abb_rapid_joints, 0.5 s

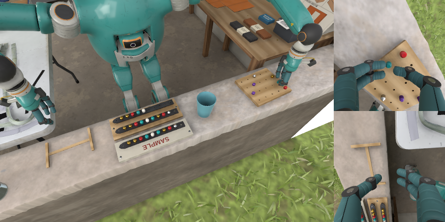R joints 90 118 -62 126 107 -78 -146, 381 -398 122, -1 1 -100, -100 0 1, 33, tips 0 -25 145, 12 24 146, -12 24 147. L joints 95 96 -81 75 -75 74 -38, 510 561 32, -1 0 -100, 79 -61 -1, 14, tips 0 16 129, 12 -15 130, -12 -15 130. Torso joints 330. Base. Camera 901 -101 679, -55 16 -82, 36 93 -5
T_ROB_R: MoveAbsJ [90.2,117.6,-61.7,126.1,106.8,-77.7,-146.1], vmax, fine, tool0;
T_ROB_R: g_MoveTo 32.6;
T_ROB_R: Set_thumb [0.0,-25.4,145.1];
T_ROB_R: Set_index [11.5,24.2,146.3];
T_ROB_R: Set_middle [-11.5,24.4,146.6];
T_ROB_L: MoveAbsJ [94.7,96.3,-81.2,74.9,-75.2,73.7,-38.0], vmax, fine, tool0;
T_ROB_L: g_MoveTo 14.0;
T_ROB_L: Set_thumb [0.0,16.0,129.2];
T_ROB_L: Set_index [11.5,-14.9,130.2];
T_ROB_L: Set_middle [-11.5,-15.2,130.3];
Set_torso [330.3];
Set_base [0.0,0.0,0.0];

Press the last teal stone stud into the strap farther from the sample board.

T_ROB_R: g_MoveTo 32.8;
T_ROB_R: Set_thumb [0.0,-26.2,145.1];
T_ROB_R: Set_index [11.5,23.6,146.4];
T_ROB_R: Set_middle [-11.5,24.5,146.5];
T_ROB_L: MoveAbsJ [93.5,95.6,-81.5,74.6,-75.1,72.2,-38.1], vmax, fine, tool0;
T_ROB_L: g_MoveTo 2.4;
T_ROB_L: Set_thumb [0.0,10.0,129.2];
T_ROB_L: Set_index [11.5,-8.3,130.2];
T_ROB_L: Set_middle [-11.5,-8.5,130.3];
Set_base [0.1,0.0,0.0];
